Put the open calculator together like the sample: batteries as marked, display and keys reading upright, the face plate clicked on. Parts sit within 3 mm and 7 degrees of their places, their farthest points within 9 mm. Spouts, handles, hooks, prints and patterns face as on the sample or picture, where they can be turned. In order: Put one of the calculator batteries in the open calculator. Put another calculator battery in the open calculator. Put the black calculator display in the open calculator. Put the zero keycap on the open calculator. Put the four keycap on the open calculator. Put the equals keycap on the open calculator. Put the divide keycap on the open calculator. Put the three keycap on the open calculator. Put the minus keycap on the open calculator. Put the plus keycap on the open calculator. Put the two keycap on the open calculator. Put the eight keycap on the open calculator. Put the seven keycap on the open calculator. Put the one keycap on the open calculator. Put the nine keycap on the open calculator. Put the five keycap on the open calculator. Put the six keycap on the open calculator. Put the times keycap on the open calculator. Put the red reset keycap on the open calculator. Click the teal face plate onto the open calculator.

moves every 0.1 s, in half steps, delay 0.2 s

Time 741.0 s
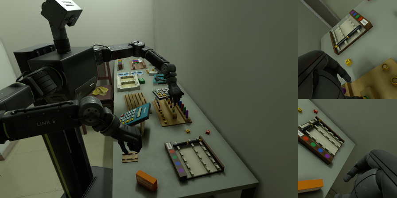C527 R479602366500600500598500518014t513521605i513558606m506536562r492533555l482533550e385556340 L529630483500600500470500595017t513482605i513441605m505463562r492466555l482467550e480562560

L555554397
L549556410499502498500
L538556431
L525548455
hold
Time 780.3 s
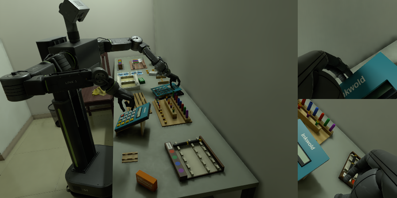C527 R469602435500600500598500519014t513521605i513558606m506536562r492533555l482533550e374556408 L542643586507600498406506468039t512487604i520436606m505436605r491464547l482465543e469564627

L504500502
hold
hold
hold
L498502501
L497504502
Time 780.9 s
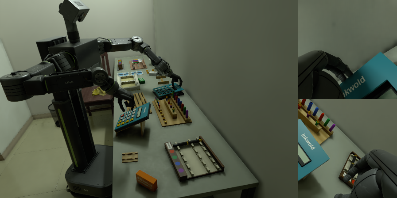C527 R469602435500600500598500519014t513521605i513558606m506536562r492533555l482533550e374556408 L544643587508600498406507468039t512487604i520436606m505436605r491464547l482465543e470564626

L497508502
L497508502
L498510501
L497510499
hold
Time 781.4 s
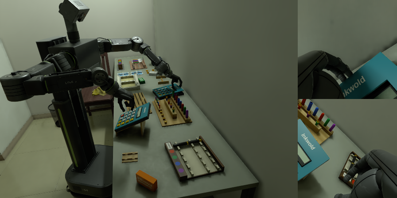C527 R469602435500600500598500519014t513521605i513558606m506536562r492533555l482533550e374556408 L544645587508600498406507468039t512487604i520436606m505436605r491464547l482465543e470565625

hold
L498500501
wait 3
Lt500494500i499503500m500503500
Lt501500500i500501500m500501500
Lt500501500i500499500m500499500
Lt500501500i500498500m500498500
Lt500501500i500497500m500497500
Lt500502500i500497500m500497500
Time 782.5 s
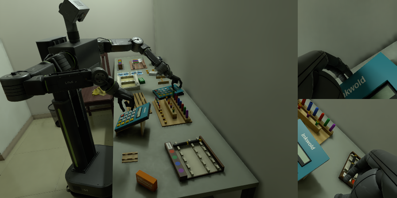C527 R469602435500600500598500519014t513521605i513558606m506536562r492533555l482533550e374556408 L544646586507600498406507468042t513489605i520435606m505435605r491464547l482465543e470566625

Li500497500r500500501l500500501
Lr500502505l500502504
L489490497r500501504l500501503
L474476492r500501506l501501505
L448470482499500503500
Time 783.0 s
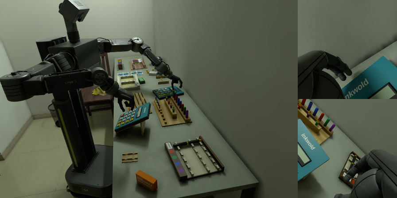C527 R469602435500600500598500519014t513521605i513558606m506536562r492533555l482533550e374556408 L544646586507600498406507468047t513491605i520431606m505431605r491466550l481466545e470566625

L420478471501500506500r500501504l501501503
L408488466502500511500r500500502l500501502e492488514
L412498466503500512500r500500501l500500501e497486507
L434500474502500511500l500500501e500494500
L460502484e500500500
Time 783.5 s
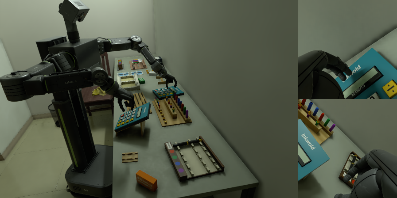C527 R469602435500600500598500519014t513521605i513558606m506536562r492533555l482533550e374556408 L528642580502600499405502468047t513491605i520431606m505431605r492466555l482467550e467563629

Le502500496
hold
hold
L498498501
L498500501
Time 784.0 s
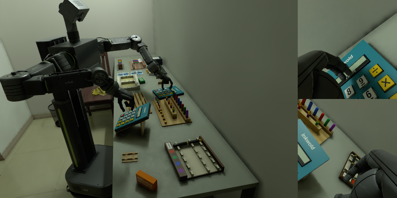C527 R469602435500600500598500519014t513521605i513558606m506536562r492533555l482533550e374556408 L524642579500600500405500468047t513491605i520431606m505431605r492466555l482467550e467562629

L498510504
L496522505
L496526505
L498524504
L499524503
L498522501
